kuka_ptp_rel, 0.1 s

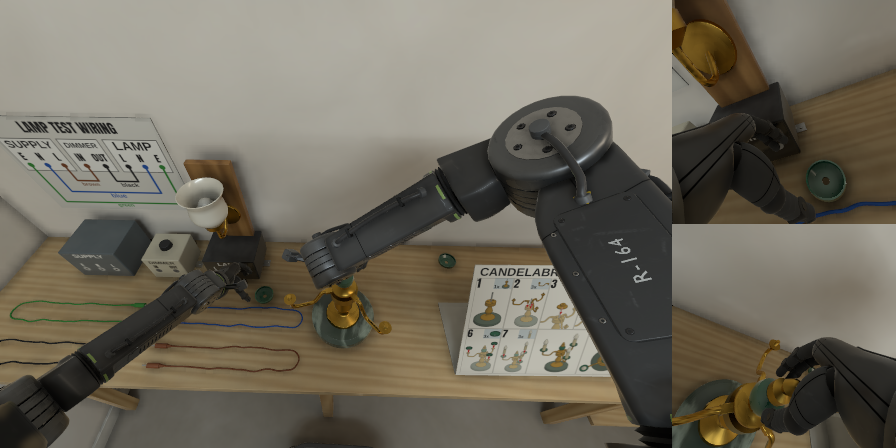R joints 100 2 -129 104 59 -73 139, 467 6 1044, -1 2 -100, 91 -41 -2, 37, tips 13 15 104, 20 65 105, 5 64 105, -8 34 52, -18 33 47. L joints 15 44 -42 86 22 -36 63, 514 268 881, 8 -30 -95, -96 -27 1, 70, tips 12 2 105, 20 -80 105, 5 -80 106, -8 -34 55, -18 -32 50. Torso joints 917. Base. Head 3 49. Camera 132 6 1585, 66 3 -75, 5 -100 0

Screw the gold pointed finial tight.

R: PTP_REL {A1 -1.20, A2 4.13, A3 0.57, A4 1.16, A5 -5.57, A6 5.64, A7 -9.53}
R: GRIP(36.8)
R: SET_ring({ring_x 0.1, ring_y -0.9, ring_z 1.0})
L: PTP_REL {A1 -0.01, A2 -0.10, A3 -0.03, A4 -0.23, A5 -0.05, A6 0.17, A7 -0.04}
L: GRIP(69.3)
SET_torso({t1 1.1})
